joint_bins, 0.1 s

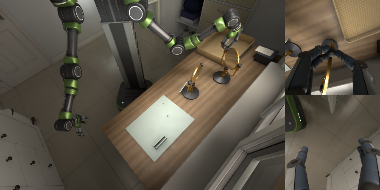R joints -1 51 24 0 -115 1, 646 -212 -9, 0 0 -100, 100 0 0, 126, tips 0 -75 146, 12 74 147, -12 74 147. L joints 88 37 94 -15 -93 -163, 78 826 239, 0 0 -100, -35 94 0, 12, tips 0 15 144, 12 -14 145, -12 -14 146. Torso joints 566. Base. Camera 948 405 946, -53 -17 -83, -11 98 -13

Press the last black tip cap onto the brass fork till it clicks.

128 128 128 128 128 128 255 128 128 128 128 128 128 128 128 128 128 127 127 128 130 128 0 128 128 128 128 128 128 128 128 128 128 128 128 128
